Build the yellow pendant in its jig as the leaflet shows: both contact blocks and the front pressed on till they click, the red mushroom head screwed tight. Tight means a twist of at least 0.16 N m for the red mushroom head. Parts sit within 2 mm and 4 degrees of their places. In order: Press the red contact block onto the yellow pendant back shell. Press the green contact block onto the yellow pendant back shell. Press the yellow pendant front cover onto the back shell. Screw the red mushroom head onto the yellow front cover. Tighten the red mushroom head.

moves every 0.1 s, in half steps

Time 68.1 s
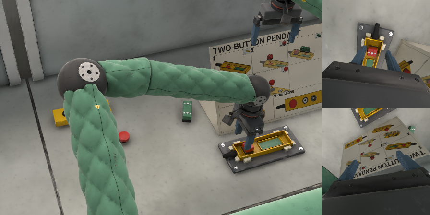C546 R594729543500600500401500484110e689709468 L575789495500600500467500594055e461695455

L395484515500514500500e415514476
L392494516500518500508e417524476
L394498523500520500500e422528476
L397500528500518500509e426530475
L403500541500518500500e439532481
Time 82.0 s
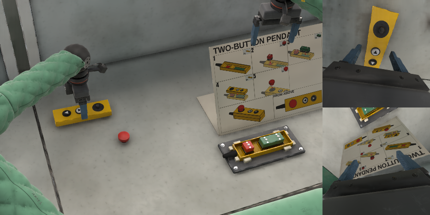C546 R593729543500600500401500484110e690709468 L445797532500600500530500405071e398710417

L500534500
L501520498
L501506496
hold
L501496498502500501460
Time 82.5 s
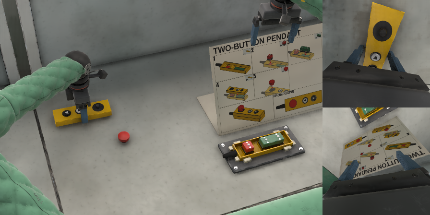C546 R593729543500600500401500484110e690709468 L445802532500600500530500405070e399712418

L501498498502500501460
L501496498500500500460
L501496498500500500460
L501496498500500500490
L501496498500500500490
L501496498500500500490
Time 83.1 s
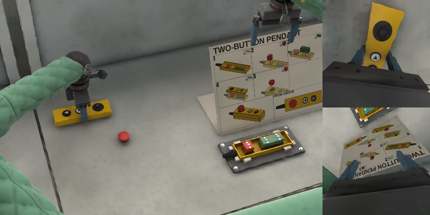C546 R593729543500600500401500484110e690709468 L444802532500600500530500405058e398712418

hold
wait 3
L506470495
L516444490500502500500
L543434476500516500500e513476504
L573442462500534500500e517476507
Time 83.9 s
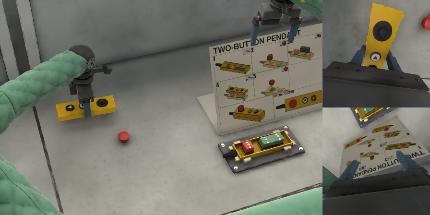C546 R593729543500600500401500484110e690709468 L451792529500600500522500402058e398708416

L592458455500550500500e517486514
L597480451500560500500e517496520
L598492449498562499500e519502525
L597494451498562499500e523502528
L600494448500564500500e526504531
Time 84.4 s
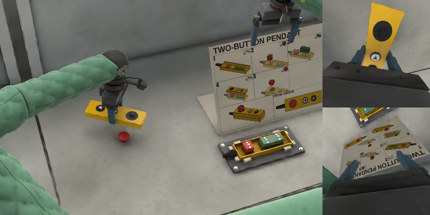C546 R593729544500600500401500484110e690709468 L477788517500600500467500405058e401704418

L600492448500566500500e528502532
L600492448501564498500e531502535
L600492448499564497500e534500538
L596492448498562499500e539502542
L598492449500562500500e541504542
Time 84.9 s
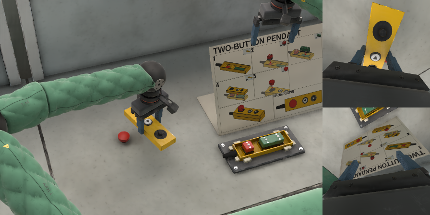C546 R593729543500600500401500484110e690709468 L501787505500600500423500436058e408702424

L597492451500562500500e543502543
L598492449500562500500e546504546
L598492449500564500500e550506547
L598494449501564498500e553506546
L597494451499562497500e558508548
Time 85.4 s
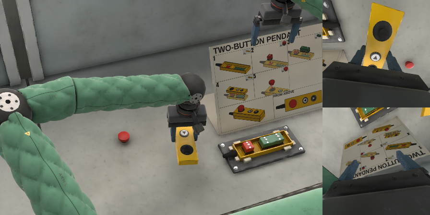C546 R594729543500600500401500484110e690709468 L531786492500600501400500496058e420701435

L600492456498562499500e565508552
L602492461500564500500e575510555
L606492468500564500500e581514557
L604492482500562500500e585518556
L604492495501562498500e590518553
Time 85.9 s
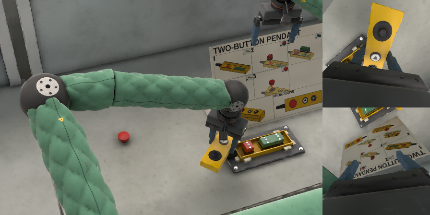C546 R594729544500600500401500484110e689709468 L557785485499600500412500548058e440701449

L605490514501562498500
L602492528500564500500
L593494537500560500500e593534546
L586496541501556498500e587532538
L572498537503544499500
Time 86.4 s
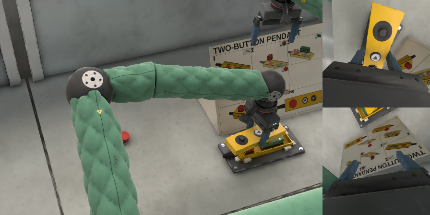C546 R594729544500600500401500484110e689709468 L586784495500600499456501590058e464706461

L556506528503528499500
L536514520503514499500
L522518511
L507518504
L501514498500500500500
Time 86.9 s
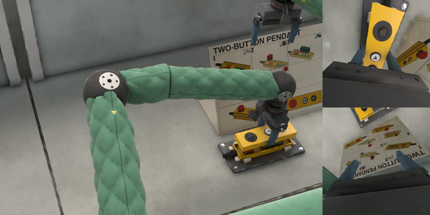C546 R594729543500600500401500484110e689709468 L593789499500600500465500594058e473711465

L499506497
hold
L498498499
hold
hold
hold
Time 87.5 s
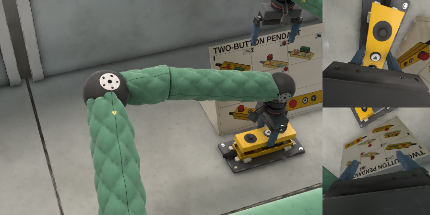C546 R594729543500600500401500484110e689709468 L593790499500600500465500594058e473712465

hold
hold
L497496497
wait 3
L499504497
L499514497e506516506
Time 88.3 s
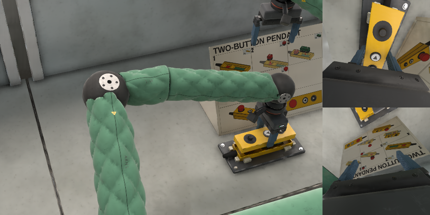C546 R594729543500600500401500484110e689709468 L593791499500600500465500594058e473713465

L499514497e506516506
L499508497e505518506
L499506497e507514504
L499504497
L499502497
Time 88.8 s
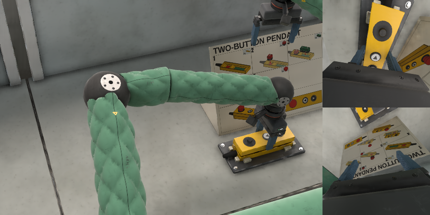C546 R594729543500600500401500484110e689709468 L593794499500600500465500594058e473713466

L499502497
L499504497
L499504497
L499506497
L499508497
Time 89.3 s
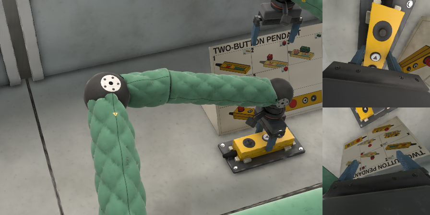C546 R594729543500600500401500484110e689709468 L593795499500600500465500594058e473715466

L497512497
L496516499
hold
hold
L499506497
L499500497
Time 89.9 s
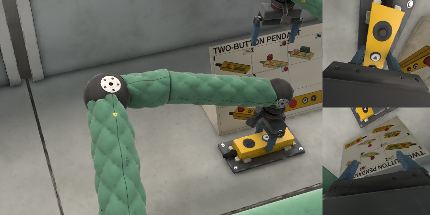C546 R594729543500600500401500484110e689709468 L593796499500600500465500594058e473715466

L499498497
hold
hold
hold
L496498499500500500520
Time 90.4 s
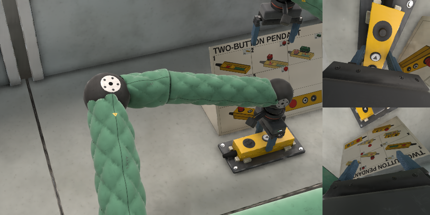C546 R594729543500600500401500484110e689709468 L593796499500600500465500594058e473715466

hold
hold
L499498497
hold
hold
L496470499
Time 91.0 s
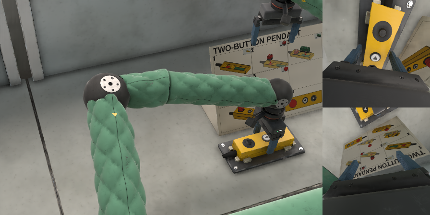C546 R594729543500600500401500484110e689709468 L593796499500600500465500594078e473715466

L485446500500496500500e492480493
L451444502500482500500e463472484
L419458504500466500497
L397476508500450500500
L393492508500440500500e419494472
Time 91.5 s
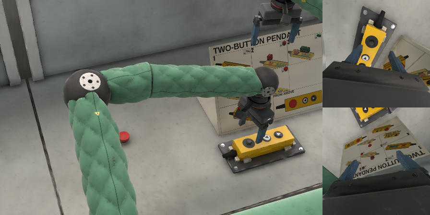C546 R593729543500600500401500484110e689709468 L578785500500600500444500583075e459708460

L393502508500436500500e419496470
L395502509500436500497e422496467
L393502508500434500500e423500465
L391502508500434500500e424500462
L393502508500436500500
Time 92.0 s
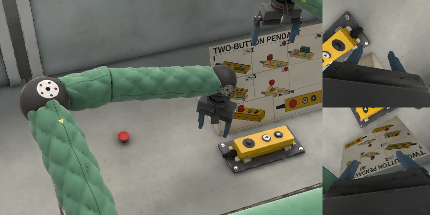C546 R594729543500600500401500484110e689709468 L549786502501600500407501536072e437704448

L391504508499434502496
L393504508499434502500e435506461
L391504508500434500500e438504458
L393502508500436500500e438504456
L391502508500436500497e442510457
